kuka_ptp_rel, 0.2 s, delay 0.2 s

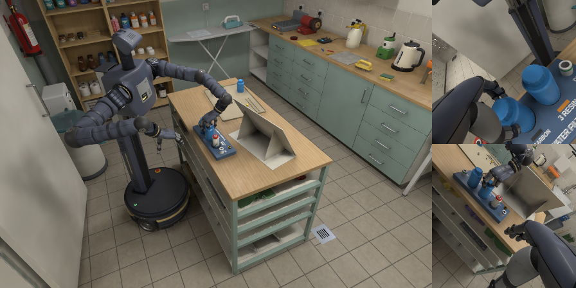R joints 126 89 -116 111 115 -68 -36, 432 -363 1093, 0 0 -100, 56 83 0, 96, tips 15 -12 123, 21 106 124, 4 106 125, -13 107 122, -28 104 102. L joints 80 9 -85 57 117 -96 -103, 516 1 964, -1 -2 -100, 88 47 -2, 48, tips 22 -14 124, 22 -79 125, 5 -77 125, -10 -43 56, -22 -42 51. Torso joints 730. Base. Camera 993 -1260 1930, -26 73 -63, 96 29 -5

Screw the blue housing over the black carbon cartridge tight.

R: PTP_REL {A1 -0.03, A2 -0.03, A3 -0.03, A4 -0.09, A5 0.04, A6 0.03, A7 -0.08}
L: PTP_REL {A1 -0.14, A2 0.84, A3 0.29, A4 1.22, A5 -0.14, A6 1.03, A7 1.19}
L: GRIP(52.0)
L: SET_thumb({thumb_x 6.1, thumb_y 14.5, thumb_z 1.1})
L: SET_index({index_x 0.1, index_y -8.3, index_z 0.3})
L: SET_middle({middle_x -1.2, middle_y -7.3, middle_z 1.3})
